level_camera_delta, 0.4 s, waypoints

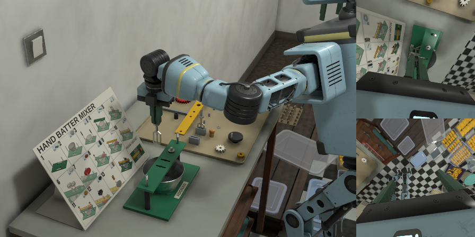R 675 721 2006, 0 100 0, 77 0 64, 110. L -67 837 1316, 0 100 1, 92 1 -39, 7. Base. Camera 1067, 0 53 85, 100 -1 0

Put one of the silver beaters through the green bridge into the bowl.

R500500500 L516486411499499500493 B500500500
